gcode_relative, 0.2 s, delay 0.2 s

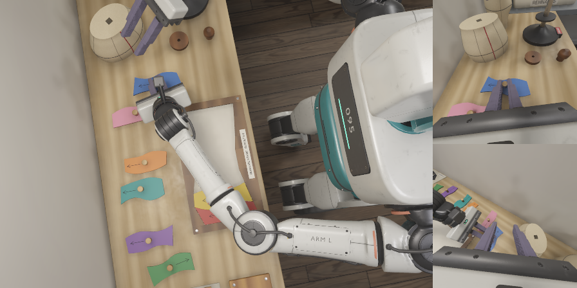R 553 -293 204, 60 31 -74, 46 -89 0, 46. L 536 -249 26, 18 -67 -72, -97 -26 0, 14. Base. Camera 409 109 1039, -2 -15 -99, -99 15 -1

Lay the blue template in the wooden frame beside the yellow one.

T2 G91 G1 X0.2 Y1.0 Z15.1 A0.0 B0.0 C0.0 S0.0
